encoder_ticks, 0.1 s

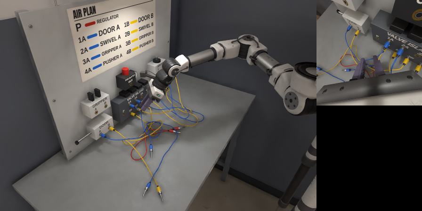R joints 44 99 -97 104 -92 48 18, 824 151 982, 40 40 -83, 71 -71 0, 24. Torso joints 681. Base. Camera 288 804 1576, 47 -67 -57, -82 -57 0
2552,3179,947,3230,998,2595,2250,24,681,0,0,2048

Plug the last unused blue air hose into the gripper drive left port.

2539,3141,974,3208,1112,2638,1994,24,681,0,0,2048
